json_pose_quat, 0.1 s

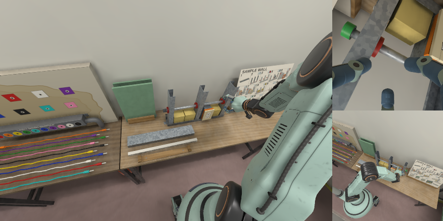R 476 -303 208, 75 0 -66, 0 100 0, 48, tips 0 -32 146, 28 17 147, -28 16 147. Base. Head -12 50. Camera 45 194 759, 63 -13 -77, -21 -98 0
{"arm": {"position": [0.476, -0.303, 0.208], "rotation": [0.413, 0.000, 0.911, 0.000], "gripper": 0.048, "thumb": [0.000, -0.032, 0.146], "index": [0.028, 0.017, 0.147], "middle": [-0.028, 0.016, 0.147]}, "base": [0.000, 0.000, 0.000], "head": [-0.208, 0.874]}

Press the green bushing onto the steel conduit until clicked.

{"arm": {"gripper": 0.104, "thumb": [0.000, -0.070, 0.147], "index": [0.061, 0.035, 0.147], "middle": [-0.061, 0.035, 0.147]}}
